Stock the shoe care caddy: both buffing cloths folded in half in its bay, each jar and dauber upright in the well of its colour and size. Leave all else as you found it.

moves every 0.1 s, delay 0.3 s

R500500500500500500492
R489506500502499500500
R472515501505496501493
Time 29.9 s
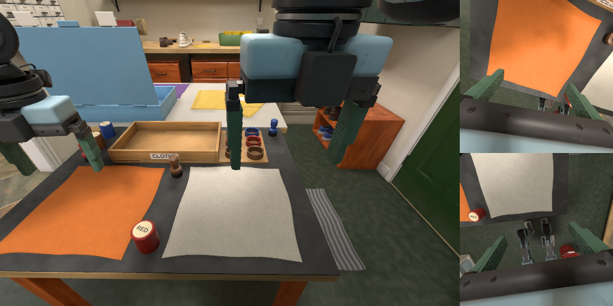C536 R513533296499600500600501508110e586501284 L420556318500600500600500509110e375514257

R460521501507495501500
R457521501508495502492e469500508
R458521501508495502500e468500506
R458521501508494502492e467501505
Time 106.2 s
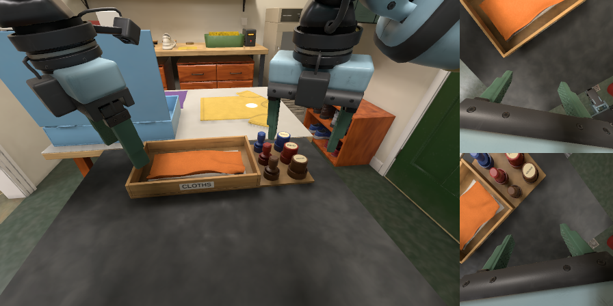C536 R526540318506599512591500459082e591510287 L456540311509599511577500436082e388507267

done
